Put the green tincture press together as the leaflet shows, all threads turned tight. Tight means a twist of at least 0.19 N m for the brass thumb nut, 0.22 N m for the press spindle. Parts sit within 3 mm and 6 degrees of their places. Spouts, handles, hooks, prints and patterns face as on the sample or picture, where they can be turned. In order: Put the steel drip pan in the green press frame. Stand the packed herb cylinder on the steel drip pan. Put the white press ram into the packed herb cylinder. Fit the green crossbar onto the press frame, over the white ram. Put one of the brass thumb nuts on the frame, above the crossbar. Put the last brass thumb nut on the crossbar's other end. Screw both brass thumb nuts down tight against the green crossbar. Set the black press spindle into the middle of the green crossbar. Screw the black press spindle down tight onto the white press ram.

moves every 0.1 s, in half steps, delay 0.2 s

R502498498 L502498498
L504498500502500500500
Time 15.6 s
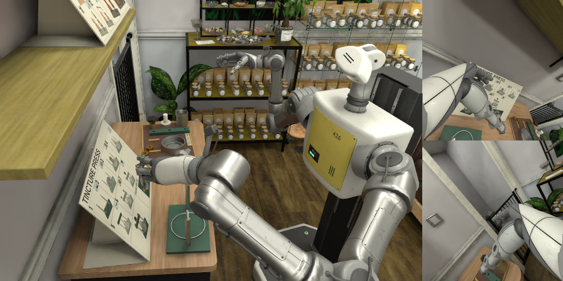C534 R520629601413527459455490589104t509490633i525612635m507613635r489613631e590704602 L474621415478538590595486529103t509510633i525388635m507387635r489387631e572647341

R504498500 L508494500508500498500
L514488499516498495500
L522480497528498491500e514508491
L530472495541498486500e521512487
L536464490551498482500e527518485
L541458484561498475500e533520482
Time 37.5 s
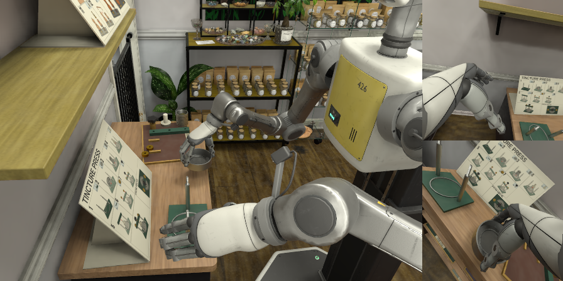C534 R497683490500600500409500459100t509494634i525609636m507610635r489607632e590673533 L498607346474574562592500538103t509510633i525388635m506387635r489387631e615583286

R551498409500504498500t499529503
R546498405498504498500t499529503
R538498403498504500500t498529503e493510452
R529502401500504500500t498529503r501496500e469502472
R515508402500504498500t498529503e441496485
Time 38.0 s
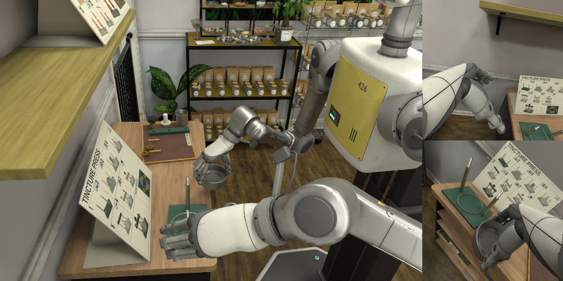C534 R510683463500600500407500463100t509494634i525609636m507610635r489607632e593677516 L498608346474574562592500539103t509510633i525388635m506387635r489387631e615583286

R495510407498506498500t498530503e428494479
R471514425498506500500t498530503r501495501e418488480
R449516438500506500500t498530503e407482486
R428518453498506498500t498529503e407476486
R415520460498504500500t498529503e423476476
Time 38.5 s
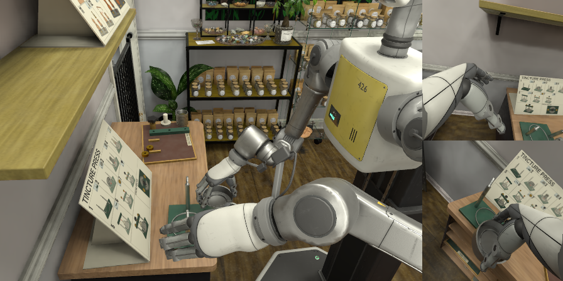C534 R509686439500600501405500468100t509493634i525609636m507610635r489607631e574675511 L498608346474574562592500539103t509510633i525388635m506387635r489387631e615584286

R421518467498502500500t498529503e437478477
R437518473498502500500t498530503e437474492
R458520485t498530503e455480502
R477520497498502502500t498529503e484492500
R490512502t498529503
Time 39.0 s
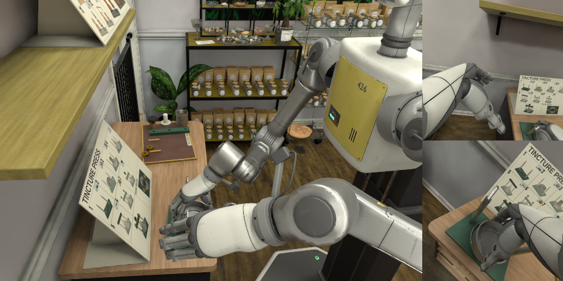C534 R489692428500600501404501472100t509493634i525609636m507610635r489607632e556669507 L498608346474574562592500539103t509510633i525388635m506387635r489387631e616583286

Rt498529503
Rt498529503
Rt498529503i497486503
Rt498529503
Rt498529503
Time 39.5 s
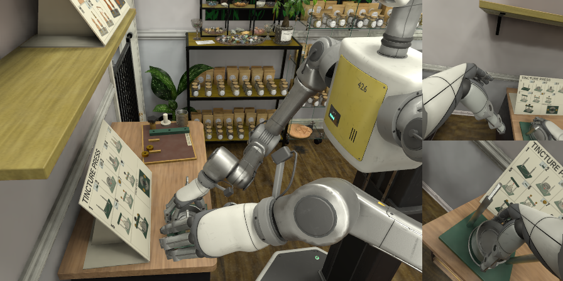C534 R487695428500600500404500472100t509493634i525609636m506610635r489607632e556669507 L498608346474574562592500539103t509510633i525388635m506387635r489387631e616583286

R501498504t498529503i498486503
Rt498529503
Rt498529503
R503498503t497529503
Rt497529503
Rt497529503
R500500502498500498500t497529503
R503504503496500499500t497530503r501496500
R503506503496500501500t497530503
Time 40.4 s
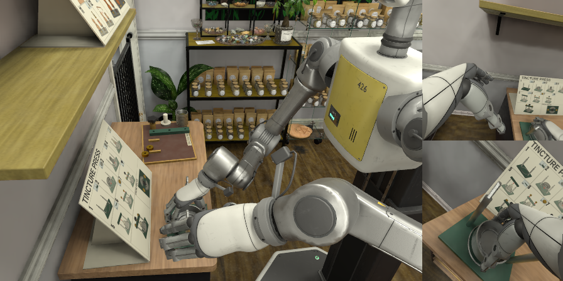C534 R487695428500600500404500472100t509493634i525609636m506609635r489607632e556669507 L498608346474574562592500539103t509510633i525388635m506387635r489387631e616583286

R502506502496500501500t497529503m501489501
R500508502t497529503r501495501
R500508502t497529503
R502504502t497530503
R503502503t497530503i498487503
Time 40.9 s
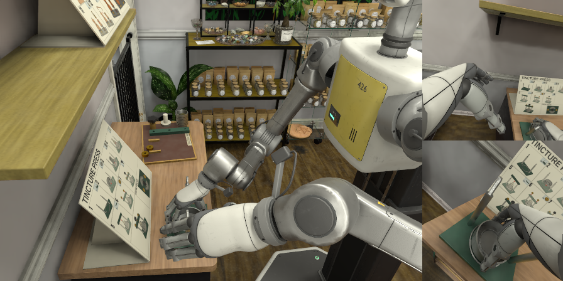C534 R487698428500600497404499472100t509493634i525609636m507609636r489607632e558669509 L498607346474574562592500538103t509510633i525388635m506387635r489387631e616583286

Rt497530503
Rt497530503
Rt497530503
R500498502500500500500t497530503
Rt497530503
Rt497530503
Rt497530503
Rt497530503
Rt497530503
Rt497530503
Rt497530503
Rt497521503i499491502m500493500r501497500
Rt499506501i500497501m500498500r500499500
Rt500499500i500501500m500501500r500501500
hold
Ri500502499m500501500r500502500
Rt500501499m500501500
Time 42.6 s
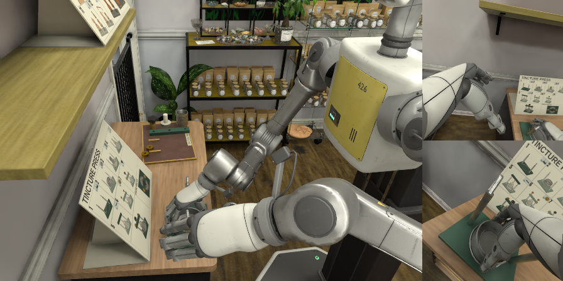C534 R487698428500600497404499472104t509490633i525610636m507610636r489608632e558669509 L498608346474574562592500539103t509510633i525388635m506387635r489387631e615583286

Rt500497498i500507497m500504499r500504500
Rt499494496i499509495m500507497r500507498
Rt499493496i499511493m500507497r500509497
Rt500496499i500506496r500507497
R502494502t500499500i500502499
R502480502
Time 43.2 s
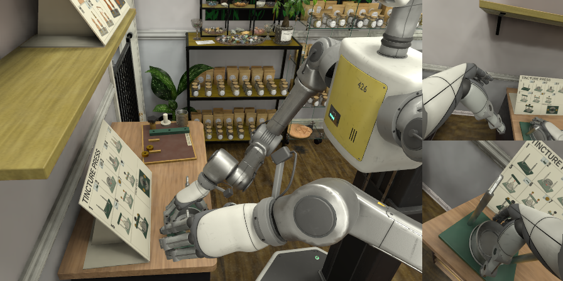C534 R487698428500600497404499472104t508485630i525617632m507617633r489615630e558669509 L498608346474574562592500539103t509510633i525388635m506387635r489387631e615583286

R501464506
R502450518498504500500
R502440534496508501500
R501440557492514502500
R501442578487518505500
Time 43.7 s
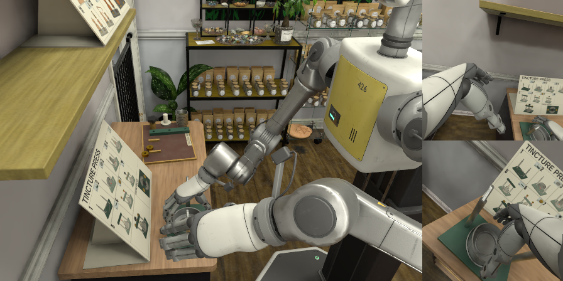C534 R487689430499600496403498474104t508484630i525619631m507618633r489619628e557669510 L498608346474574562592500538103t509510633i525388635m506387635r489387631e616583286

R502446592485522505500e528504553
R502452598483526506500e535504556
R503464604483526506500e547504555
R504474608485524505500e554502558
R504484608487522505500e556500559
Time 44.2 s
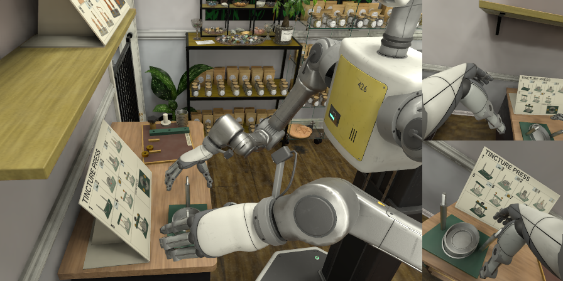C534 R487675453493598483400492495104t508484630i525619631m507618633r489619628e567670524 L498607346474574562592500538103t509510633i525388635m506387635r489387631e616583286

R504492610489520505500e558496559
R504496610489518505500e560492558
R502498610489518505500e562490556
R504502610491518504500e563486551
R504504610491518504500
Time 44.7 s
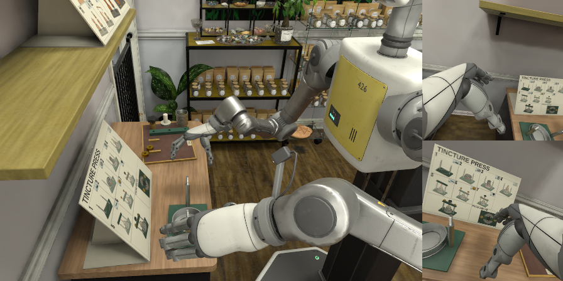C534 R487671482484595472402488515104t508484630i525619631m507618633r489619628e584669541 L498607346474574562592500538103t509510633i525388635m506387635r489387631e616583286

R506504607489518505500
R506504609489518507500
R506502609489520507500
R506502607487520505500
R506502607487522505500
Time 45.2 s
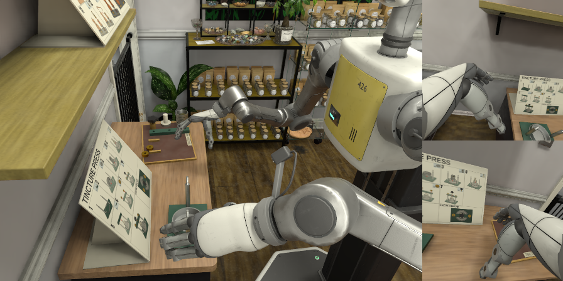C534 R488672512475591466407486533104t508484630i525619631m507618633r489619628e602664551 L498607346474574562592500538103t509510633i525388635m506387635r489387631e616583286

R506502609487522505500
R506500609487524505500e538484516
R506498607485524507500e534486513
R506498607487524507500
R508498607487522505500
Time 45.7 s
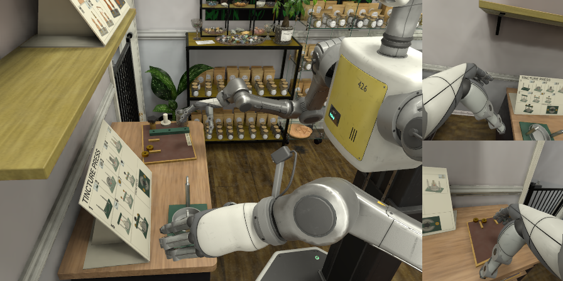C534 R489672542463584460416488553104t508484630i525619631m507619633r489619628e614659557 L498607346474574562592500538103t509510633i525388635m506387635r489387631e615583286

R504498608489520505500
R502502608489520505500
R497506607487522507500
R495508604487524507500
R490512601487522505500
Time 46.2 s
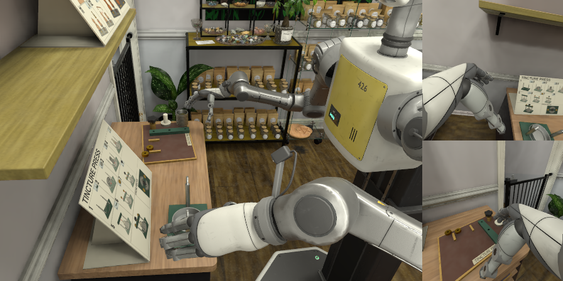C534 R489672571451576458429493570104t508484630i525619631m507619633r489619628e617656561 L498607346474574562592500538103t509510633i525388635m506387635r489387631e615584286

R487518597489520505500
R486520583491518504500
R484518565493516504500
R482518539494512501500
R483516516496508501500
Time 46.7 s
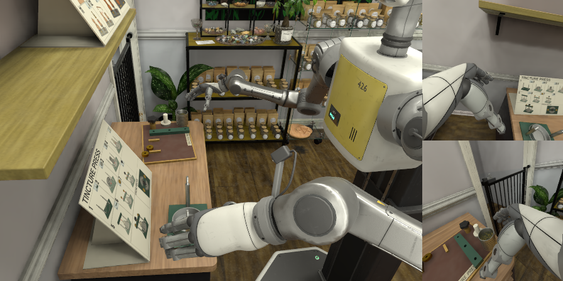C534 R485676597440568459443499582104t508484630i525619631m507619633r489619628e610655563 L498607346474574562592500539103t509510633i525388635m506387635r489387631e615584286

R493510504
hold
hold
hold
hold
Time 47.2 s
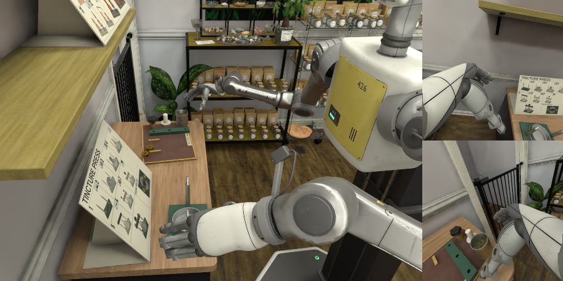C534 R482679601437567460447501585104t508484630i525619631m507619633r489619628e607656562 L498607346474574562592500539103t509510633i525388635m506387635r489387631e615583286

hold
R502500498
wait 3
Ri500499501m499498500
Rt500501501i497498501m498477499r499489502
Rt500503502i494496502m498446484r498459497
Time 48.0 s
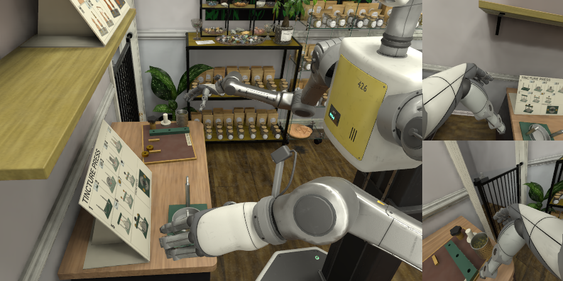C534 R482679601437567460447501585104t508484630i525619631m507618633r489619628e607656562 L498607346474574562592500539103t509510633i525388635m506387635r489387631e615583286

Rt501505503i493495502m500436460r499431470
Ri495495502m501454455r501438445
Ri497497501r501467448
Rt500502501r501493470
Rm501498493r501500491
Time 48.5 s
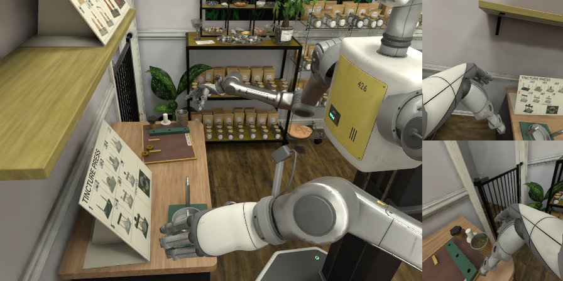C534 R482679601437567460447501585077t509488633i517613634m506549592r488545589e607656562 L498607346474574562592500539103t509510633i525388635m506387635r489387631e615583286

Rm501500494
R498500498t500502501i500493502
R487506497t501505501i500490502m500500498
R476514493500502502500t501508501i500491501
R466524487t502510501
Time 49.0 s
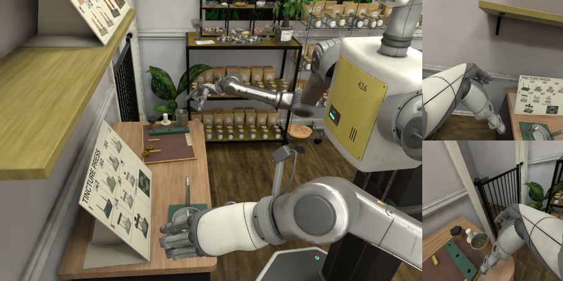C534 R481680601437567460447501585072t509490633i516609635m507547580r489543572e607656562 L498607346474574562592500539103t509510633i525388635m506387635r489387631e615583286

R464530484t501508500i500497499
R468528485
R477526487t499494499i500498500
R485522489t499505500i500490501m500500498r500500498
R488514492t501502499i500499500m500501500r500500499
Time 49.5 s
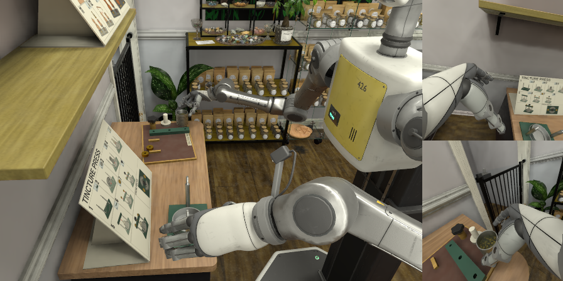C534 R471688597437567461447500585057t510501634i516600635m507547580r489543572e597661557 L498607346474574562592500539103t509510633i525388635m506387635r489387631e615583286

R495506495t501504499i500501500m500500501
Rm500500501r500500501
hold
Ri500501500
Rt501502500i500498500
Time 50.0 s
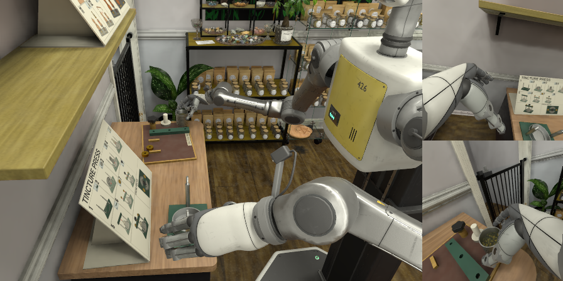C534 R470690596437567461448500585054t511503634i516599635m507547580r489543571e595662555 L498607346474574562592500539103t509510633i525388635m506387635r489387631e615583286

Rt501506500i500494500
Rt502509500i500491500
Rt502511500i500490500
Rt502511500i500489500
Rt500502500i500498500
Rt500508500i500492500m500500498r500500498
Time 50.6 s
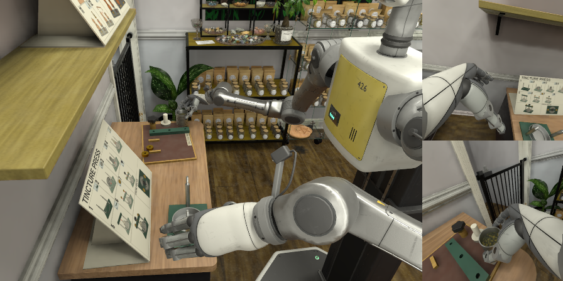C534 R470690596437567461448500585037t513514634i516587636m507547580r489543571e595662555 L498607346474574562592500539103t509510633i525388635m506387635r489387631e615583286

Rt500516498i501485498m500500496r500500497
R502494500t501521497i502480497r500500497
R502480500t501520497m500500497r500500497
R503460493t501522496i502478496m500500497r500500497
R505446476t501522496m500500497r500500497
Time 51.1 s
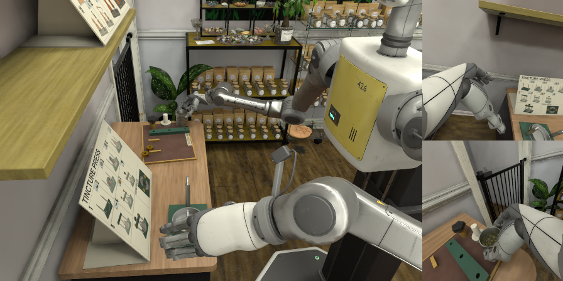C534 R470689596437567461448500585034t513516634i516585635m507547576r489543569e595662555 L498607346474574562592500539103t509510633i525388635m506387635r489387631e615583286

R507440459500502500500t501522496m500500497r500500497
R510444444t501522496m500500497r500501497e509512484
R511454432500502500500t501522496m500500497r500501497e511516475
R516466416t501522496m500500497r500501497
R519474403t501522496m500500497
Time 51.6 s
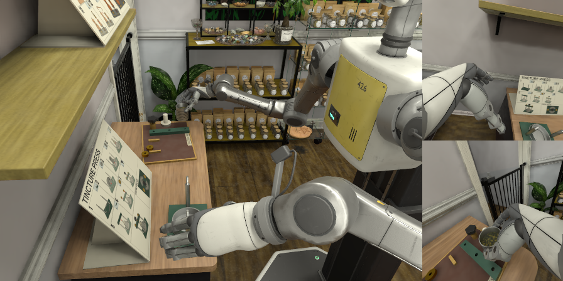C534 R472675584436567463449500586034t513516634i516585635m507547571r489544563e598664551 L498607346474574562592500539103t509510633i525388635m506387635r489387631e615583286

R524482396500500500500t501522496m500501498r500501498
R525488394t501522496m500501498
R525492392t501522496m500501499r500502499
R525496394498500500500t501522496
R526498396t501522496e520522432
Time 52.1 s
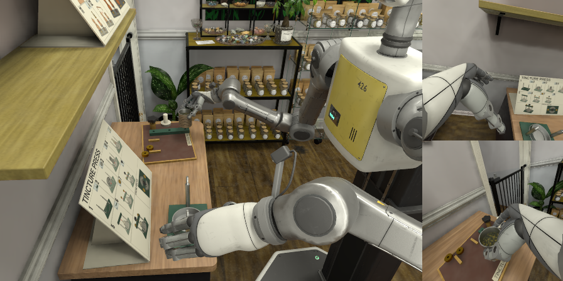C534 R478670556436567464450500587034t513516634i516585635m507548568r489546560e602673534 L498607346474574562592500539103t509510633i525388635m506387635r489387631e615583286

R525500394t501522496e527512455
R527500393500500500500t501522496e530504477
R527500393t501522496e527500494
R526500396498500500500t500522496e523496509
R526500396t500522496e513498501
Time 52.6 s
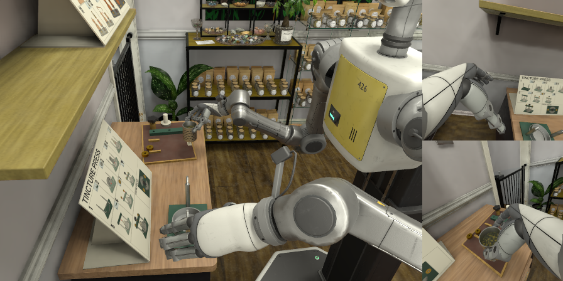C534 R485670527435567465452499588034t513516634i516585635m507548568r489547560e609676522 L498608346474574562592500538103t509510633i525388635m506387635r489387631e615583286

R528500395t500522496e506502490
R527498393498500500500t500522496e496502491
R527498393t500522496e489502488
R528500395t500522496e478502495
R528500395500498498500t500522496e467502499
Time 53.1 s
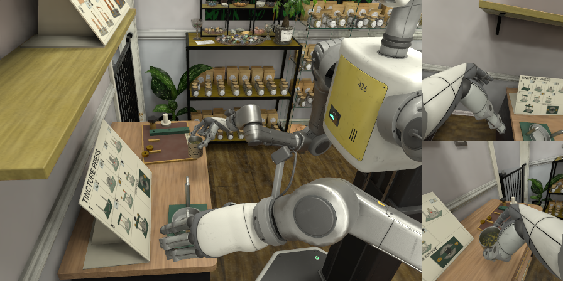C534 R492669498434567466454499589034t513516634i516585635m507548568r489547560e611676519 L498607346474574562592500539103t509510633i525388635m506387635r489387631e615583286

R525498394500500498500t500522496e457504493
R525498394t500522496e454506478
R525498394t500522496e444506478
R523498394t500522496e433504474
R519502393t500522496e445504449
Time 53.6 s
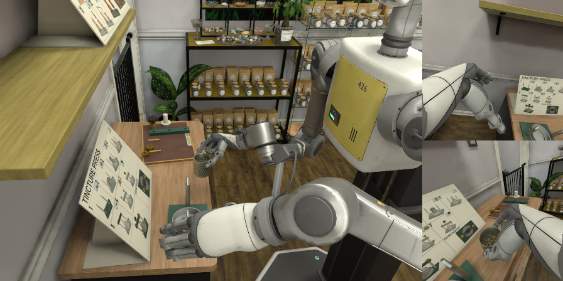C534 R499669469433567467455499589034t513516634i516585635m507548568r489547560e600678515 L498608346474574562592500539103t509510633i525388635m506387635r489387631e615584286

R509506393500500498500t500522496e464504422
R499508398t500522496e470500414
R486512411500500500500t500522496i503478496e471498427
R472516428t500522496e466494440
R454522449498500500500t499522496e461492455
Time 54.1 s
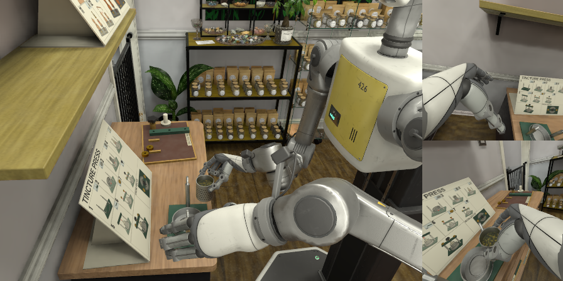C534 R499671442433567468456499590034t513516634i516585635m507548568r489547560e589678497 L499608346474574562592500539103t509510633i525388635m506387635r489387631e615583286

R447528463t500522496e460492468
R455536475t499522496e469494480
R472542484t499522496e482496492
R487538495500500500500t499522496e494498499
R498530502t499522496e501500504
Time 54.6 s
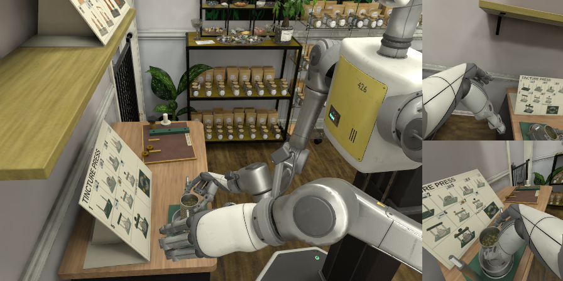C534 R488679431433567468457500590034t513516634i517585636m507548568r489547560e582677489 L498608346474574562592500539103t509510633i525388635m506387635r489387631e615584286

R503516503t499522496
Rt499522496
Rt500522496
Rt500522496
R501498504t500522496
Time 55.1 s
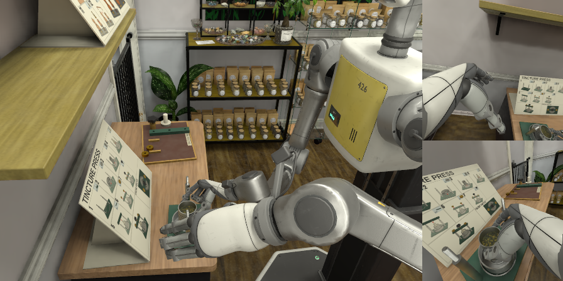C534 R487684431433567468457500590034t513516634i517585636m507548568r489547560e582677490 L498608346474574562592500539103t509510633i525388635m506387635r489387631e615583286

Rt500522496
R501498504t500522496
R501498506t500522496
Rt500522496
Rt500522496
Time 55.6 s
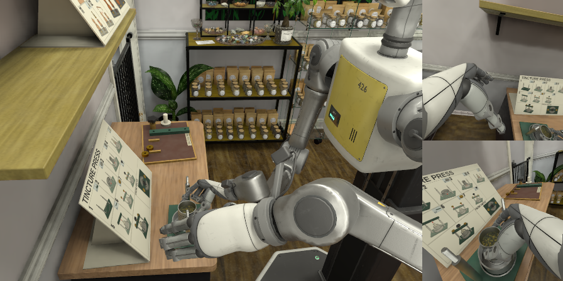C534 R487685431433567468457500590034t513516634i517585636m507548568r489547560e582677490 L498608346474574562592500539103t509510633i525388635m506387635r489387631e615583286

Rt500522496
Rt500522496
R502498502t500522496
R504502499t500522496
R506506499t500522496
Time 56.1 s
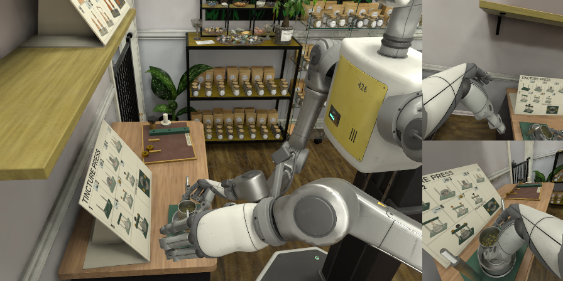C534 R487685431433567468457500590034t513516634i517585636m507548568r489547560e582677490 L498608346474574562592500539103t509510633i525388635m506387635r489387631e615583286

R504506499t500522496
R502506500t500522496
R502506502t500522496
R502506502t500522496
R500506502t500522496
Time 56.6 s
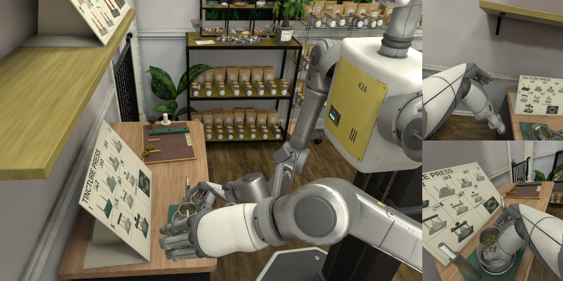C534 R487687430433567468457500590034t513516634i517585636m507548568r489547560e582677490 L498608346474574562592500539103t509510633i525388635m506387635r489387631e615583286

R500506502t500522496
R503502503t500522496
Rt500522496
Rt500522496
Rt500522496
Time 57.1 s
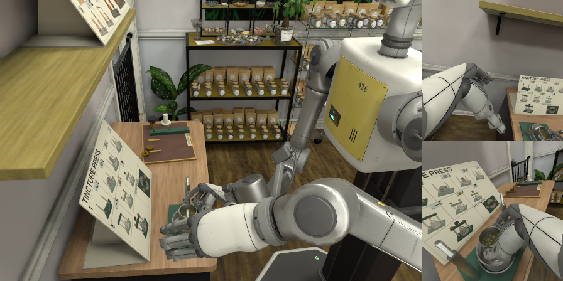C534 R487688431433567468457500590034t513516634i517585636m507548568r489547560e583677490 L498608346474574562592500539103t509510633i525388635m506387635r489387631e615583286

Rt500511499i500489499
Rt500499500i500499500
Ri500501500
Rt500499500
Ri500501500
Rt500499500
Rt499495500i500504500m500500501
Rt499492500i500509500m500499506r500498505
Ri500507500m500498508
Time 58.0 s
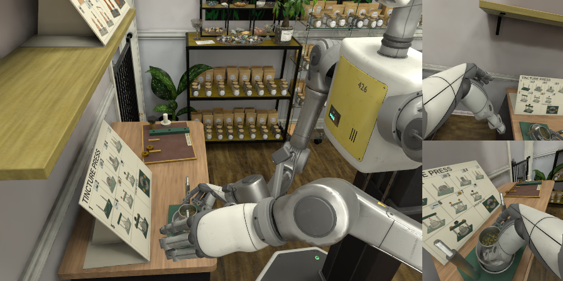C534 R487688431433567468457500590038t513514634i517588636m507548568r489547560e583677490 L498607346474574562592500539103t509510633i525388635m506387635r489387631e615583286

Ri499504500m500498508r500499506
Rm500500506r500499506
Rm500501504r500499505
R507492505m500501503r500499504
R519480510
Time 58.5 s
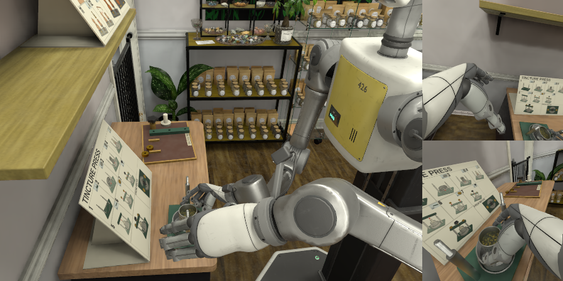C534 R487688431433567468457500590049t511506634i516596636m507547578r489544568e583677490 L498607346474574562592500539103t509510633i525388635m506387635r489387631e615583286

R533470521
R546462533e526504523
R550462542e529504530
R548470551500502500500e535506535
R540480559498504502500e534504542
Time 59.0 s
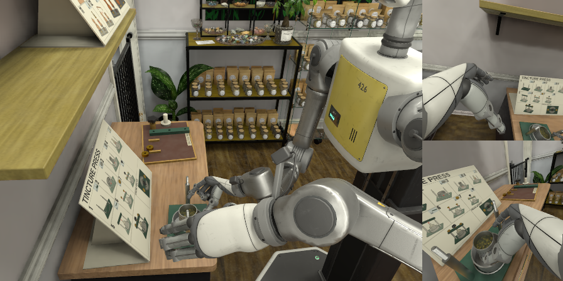C534 R495681436433567468456500590049t511506634i516596636m507547580r489544571e589678496 L499607346474574562592500538103t509510633i525388635m506387635r489387631e615583286

R528486568498504502500e531502548
R516492580e528500559
R505496595500504502500e522496571
R495498606e520490580
R489500607500504502500e518486582
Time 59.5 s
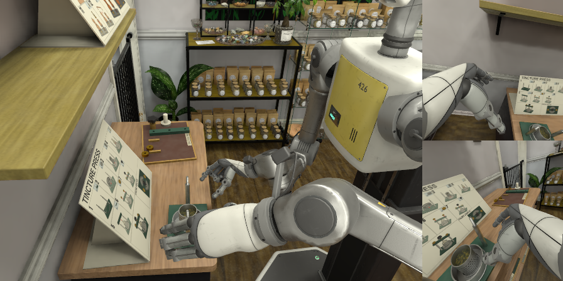C534 R503677454432566469458500591049t511506634i516595636m507547580r489544571e598678512 L499608346474574562592500538103t509510633i525388635m506387635r489387631e615584286

R487500607e516482580
R485502606e516478580
R481502605500502500500e516472578
R481502605498504502500e515468577
R479504605e515466575
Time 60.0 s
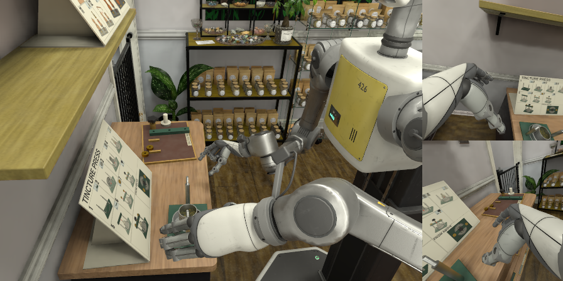C534 R499678484431566470460500592049t511506634i516595636m507547580r489544571e603672535 L498607346474574562592500538103t509510633i525388635m506387635r489387631e615583286

R479504605e514464571
R479504605500504500500e513460569
R478504603e512458563
R478504603e511458559
R479502605500502502500e510458555
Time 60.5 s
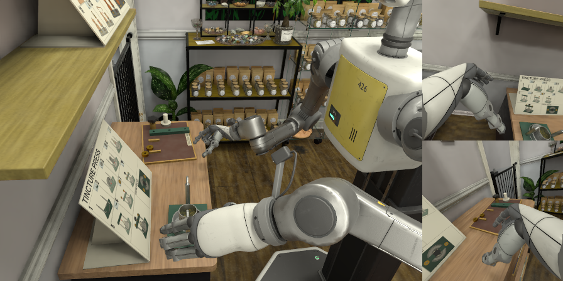C534 R493679512430565471462501593049t511506634i516595636m507547580r489544571e608661555 L498607346474574562592500538103t509510633i525388635m506387635r489387631e615583286

R479504605500504502500e509458551
R477504606500504502500e506460544
R476502604500504502500e504464538
R476500602500506502500e499466533
R473500600500506502500e494468528
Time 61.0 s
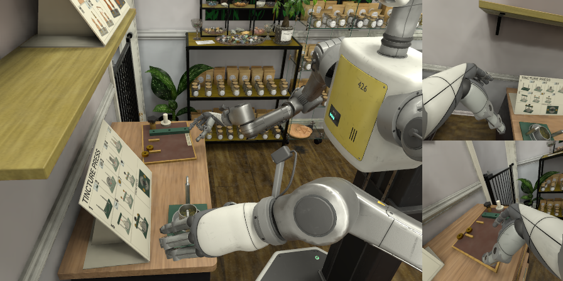C534 R486680538429564472464500593049t511506634i516595636m507547580r489544571e610652567 L498607346474574562592500538103t509510633i525388635m506387635r489387631e615583286

R471500599e488470527
R467498600500504502500e481474525
R465498600e476476522
R464498596500504500500e472476521
R464498596e467478518
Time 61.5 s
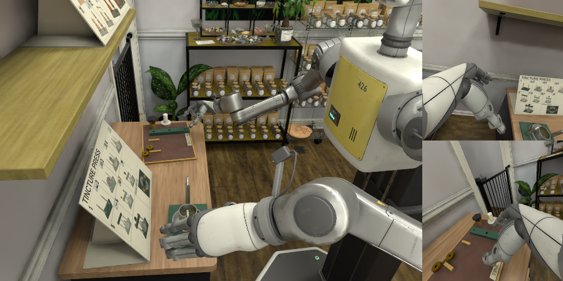C534 R477680569426563474467500594049t511506634i516595636m507547580r489544571e607641577 L498607346474574562592500539103t509510633i525388635m506387635r489387631e615583286

R464500588500502502500e464484512
R465502573e462490506
R469506552502504500500e463500500
R476510528502504500500e468508495
R484510512
